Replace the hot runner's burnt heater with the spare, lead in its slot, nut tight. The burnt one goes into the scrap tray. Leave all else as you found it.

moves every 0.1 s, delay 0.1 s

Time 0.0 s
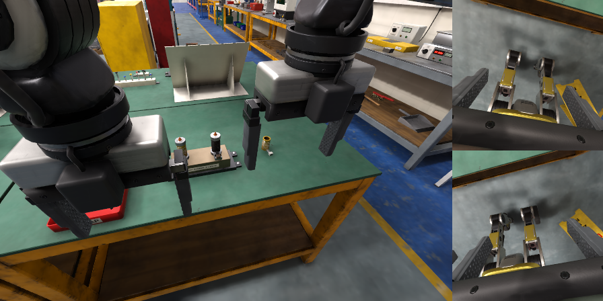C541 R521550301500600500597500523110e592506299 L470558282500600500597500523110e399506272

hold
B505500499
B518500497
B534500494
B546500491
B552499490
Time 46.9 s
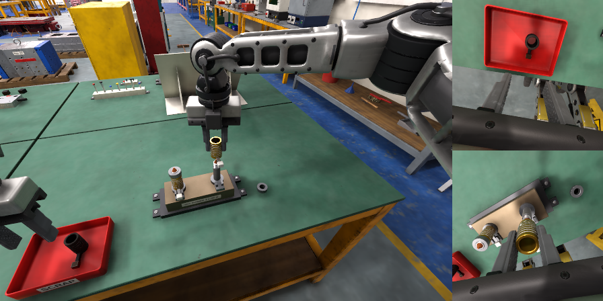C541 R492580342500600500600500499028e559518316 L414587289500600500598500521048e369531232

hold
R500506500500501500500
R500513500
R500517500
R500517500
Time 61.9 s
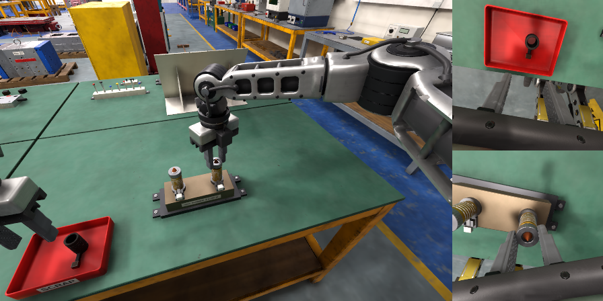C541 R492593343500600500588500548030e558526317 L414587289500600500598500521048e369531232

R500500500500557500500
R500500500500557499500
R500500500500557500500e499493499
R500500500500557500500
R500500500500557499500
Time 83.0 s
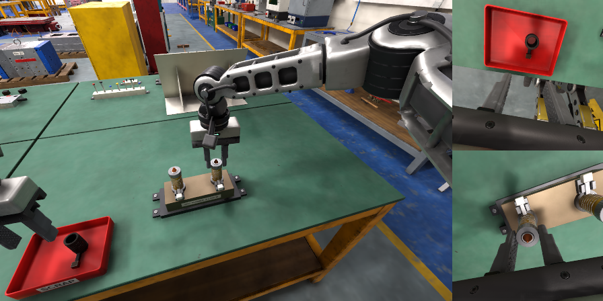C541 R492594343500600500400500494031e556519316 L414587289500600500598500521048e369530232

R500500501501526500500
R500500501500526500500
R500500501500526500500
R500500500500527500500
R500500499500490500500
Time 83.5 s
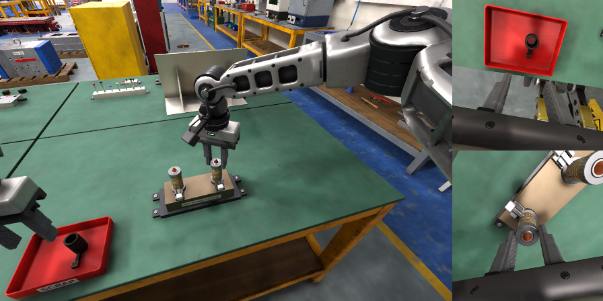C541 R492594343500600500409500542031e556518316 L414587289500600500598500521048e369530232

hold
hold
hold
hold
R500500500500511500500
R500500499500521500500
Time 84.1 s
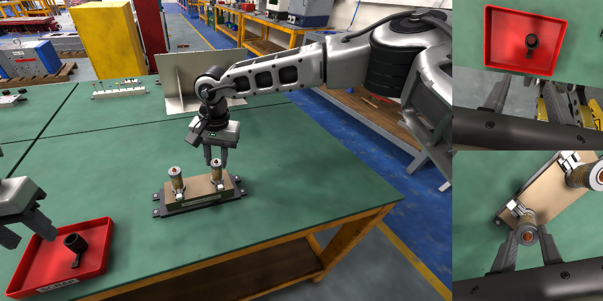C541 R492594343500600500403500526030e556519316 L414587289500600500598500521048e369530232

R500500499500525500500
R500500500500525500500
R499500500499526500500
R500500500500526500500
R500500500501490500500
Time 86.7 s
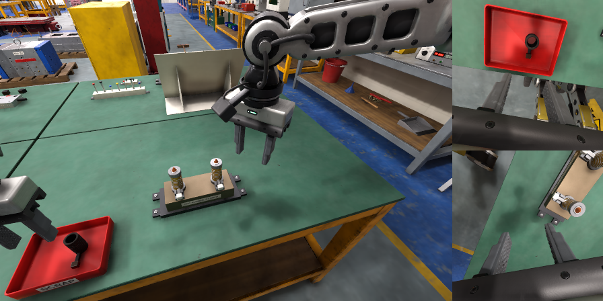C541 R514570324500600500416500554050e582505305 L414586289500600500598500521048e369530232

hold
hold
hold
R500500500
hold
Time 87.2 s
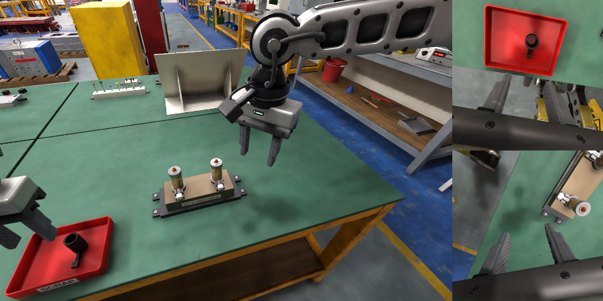C541 R514570323500600500416500555050e583505304 L414587289500600500598500521048e369530232

hold
hold
hold
hold
hold
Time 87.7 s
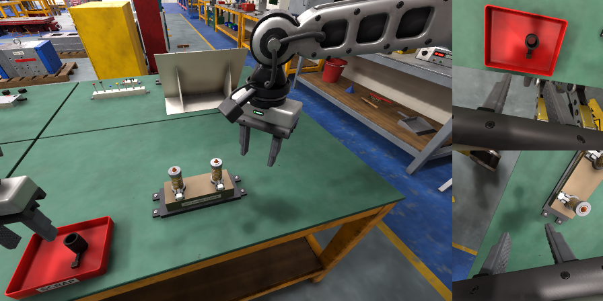C541 R514570323500600500416500555050e583505304 L414587289500600500598500521048e369530232

done
